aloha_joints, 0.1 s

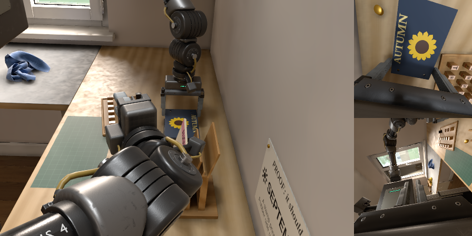R joints 61 50 -84 107 -23 53 -40, 392 -99 317, -40 92 0, 0 0 -100, 16. L joints 83 35 -123 89 -53 -5 56, 509 311 54, 0 0 -100, -100 -2 0, 104. Torso joints 813. Base. Camera 484 -581 602, 1 84 -54, 100 1 4
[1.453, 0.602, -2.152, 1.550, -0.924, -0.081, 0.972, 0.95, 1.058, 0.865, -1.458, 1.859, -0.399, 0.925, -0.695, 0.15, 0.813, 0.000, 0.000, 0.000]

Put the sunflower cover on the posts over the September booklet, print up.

[1.447, 0.613, -2.155, 1.544, -0.916, -0.081, 0.956, 0.82, 1.058, 0.866, -1.458, 1.860, -0.399, 0.926, -0.695, 0.15, 0.813, 0.000, 0.000, 0.000]
